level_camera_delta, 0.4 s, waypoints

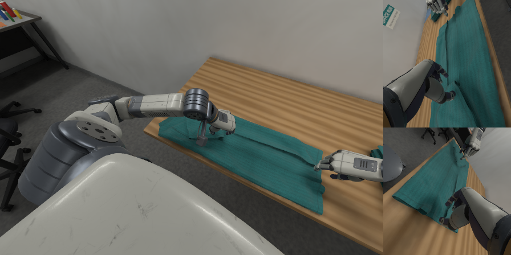R 465 496 164, 11 98 19, -87 0 50, 21, tips 15 22 125, 15 72 125, 7 44 74, -10 41 66, -21 39 60. L 118 489 326, 1 97 25, -100 0 3, 27, tips 15 -18 124, 15 -76 125, 6 -44 74, -10 -40 66, -22 -39 60. Base. Head 39 54. Camera 559, 0 81 58, 100 0 0

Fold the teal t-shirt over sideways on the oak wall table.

R490498482501499500501t500500500i500500500m500500500r500500500l500500500 L576497487498508500490t500491499i500510499m500500500r500499499l500500500
